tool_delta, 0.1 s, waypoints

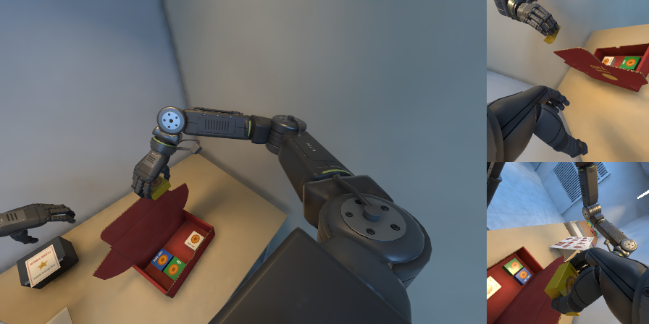R -246 396 291, -22 98 3, -46 -7 -89, 53, tips 13 7 105, 18 73 105, 3 73 105, -11 73 102, -23 69 92. L -514 453 192, -18 97 17, -70 0 -72, 67, tips 13 1 104, 18 -79 105, 3 -79 105, -11 -80 102, -23 -79 90. Base. Head -42 45. Camera 1524, 0 71 71, 100 0 0

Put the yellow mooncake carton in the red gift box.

R533524501500500500486t502522497i499488499m500493499r500497500l500500500 L500499500499499499501t501501500i500500500m500500500r500500500l500501500 B500500499 E497501
